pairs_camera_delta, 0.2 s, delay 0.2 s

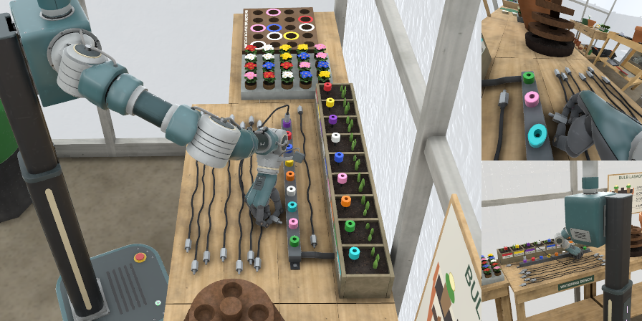R 88 169 1599, 32 84 44, -65 53 -54, 2, tips 18 34 103, 19 60 104, 7 43 71, -10 40 63, -21 39 57. Base. Camera 1192, -3 -74 -67

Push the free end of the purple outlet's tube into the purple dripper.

position x=+0 y=+0 z=+0 grip=+16 thumb thumb_x=-1 thumb_y=-11 thumb_z=+4 index index_x=-3 index_y=+10 index_z=+5 middle middle_x=-1 middle_y=+0 middle_z=+3 ring ring_x=+0 ring_y=+0 ring_z=+3 little little_x=+0 little_y=+0 little_z=+2 | base forward=+0 left=+0 turn_left=+0.0
